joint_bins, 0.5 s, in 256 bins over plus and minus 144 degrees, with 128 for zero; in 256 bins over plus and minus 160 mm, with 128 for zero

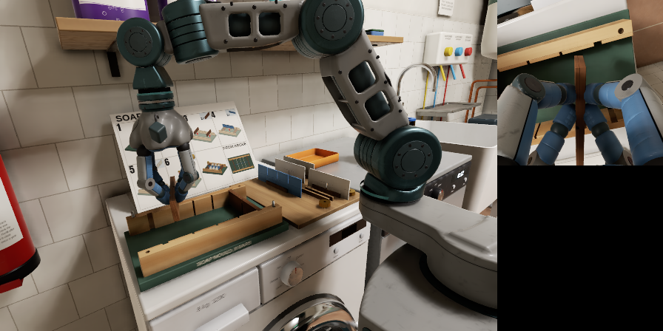R joints 13 -69 24 76 2 80 30, 469 309 134, 0 0 -100, 92 39 0, 12, tips 0 -16 156, 16 0 156, 0 15 157, -16 0 156. Torso joints 521. Base. Camera 7 466 327, 76 -57 -30, -61 -79 -7

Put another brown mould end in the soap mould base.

125 129 132 126 128 126 117 0 128 128 128 128 128 128 128 128 128 128 128 128 128 128 128 128
